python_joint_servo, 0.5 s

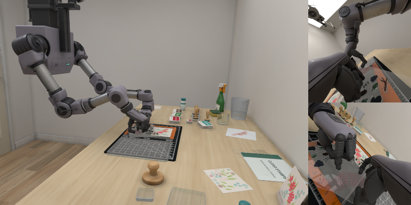R joints 21 -10 93 1 -79 -16, 586 -182 23, 0 0 -100, 96 29 0, 20, tips 13 22 109, 23 70 110, 5 44 65, -12 42 57, -28 40 52. L joints 40 -15 49 64 -80 -88, 571 -109 23, 1 -62 -78, 0 78 -62, 0, tips 21 -44 81, 20 -47 124, 5 -44 75, -11 -40 66, -27 -38 60. Torso joints 591. Base. Camera 794 -1192 400, -13 97 -20, 99 14 3
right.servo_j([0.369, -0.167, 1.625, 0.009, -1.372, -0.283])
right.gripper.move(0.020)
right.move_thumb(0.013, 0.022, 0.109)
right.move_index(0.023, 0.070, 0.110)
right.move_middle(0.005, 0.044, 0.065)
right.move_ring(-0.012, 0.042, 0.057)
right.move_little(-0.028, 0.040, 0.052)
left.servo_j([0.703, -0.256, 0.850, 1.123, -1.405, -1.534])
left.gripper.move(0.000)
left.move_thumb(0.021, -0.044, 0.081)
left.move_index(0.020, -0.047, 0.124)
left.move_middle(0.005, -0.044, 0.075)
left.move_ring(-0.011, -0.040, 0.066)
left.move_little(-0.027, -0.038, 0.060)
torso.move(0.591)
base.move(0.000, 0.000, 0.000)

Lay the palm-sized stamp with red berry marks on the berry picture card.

right.servo_j([0.383, -0.172, 1.658, 0.004, -1.421, -0.280])
right.gripper.move(0.005)
right.move_thumb(0.018, 0.042, 0.101)
right.move_index(0.022, 0.052, 0.101)
right.move_middle(0.005, 0.045, 0.063)
right.move_ring(-0.012, 0.043, 0.056)
left.servo_j([0.697, -0.255, 0.836, 1.116, -1.397, -1.548])
left.move_thumb(0.022, -0.043, 0.080)
left.move_index(0.020, -0.046, 0.123)
